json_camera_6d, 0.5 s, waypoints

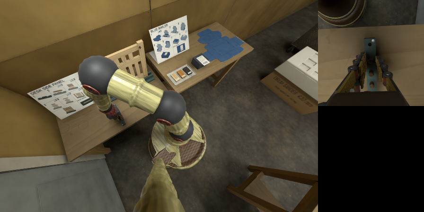R -344 113 934, -1 39 92, -84 49 -22, 24. Base. Camera 956, 0 -39 -92
{"arm": {"position": [-0.344, 0.113, 0.934], "rotation": [0.539, 0.776, -0.327, -0.842, 0.494, -0.216], "gripper": 0.024}, "base": [0.000, 0.000, 0.000]}

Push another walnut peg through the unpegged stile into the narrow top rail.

{"arm": {"position": [-0.344, 0.113, 0.934], "rotation": [0.539, 0.777, -0.326, -0.842, 0.493, -0.217], "gripper": 0.000}, "base": [0.000, 0.000, 0.000]}
